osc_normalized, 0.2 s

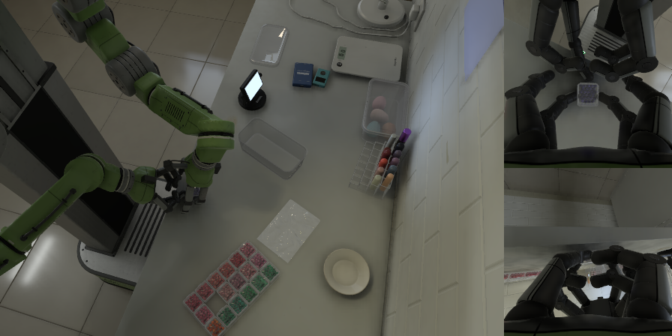R 289 -22 12, 67 30 -68, -28 95 14, 0, tips 0 1 146, 18 11 108, -18 11 108, -18 -11 108. L 308 -14 23, -36 -18 -92, -42 91 -1, 99, tips 18 57 147, 18 -57 147, -18 -22 145, -18 23 145. Camera 613 -378 904, -16 47 -87, 96 27 -3

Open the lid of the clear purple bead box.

[0.001, -0.001, 0.002, 0.000, 0.000, 0.000, 1.00, 0.000, 0.000, 0.000, 0.000, 0.000, 0.000, 0.000, 0.000, 0.000, 0.000, 0.000, 0.000, 0.001, 0.002, -0.005, 0.000, 0.000, 0.000, -0.56, 0.000, 0.000, 0.000, 0.000, 0.000, 0.000, 0.000, 0.000, 0.000, 0.000, 0.000, 0.000]
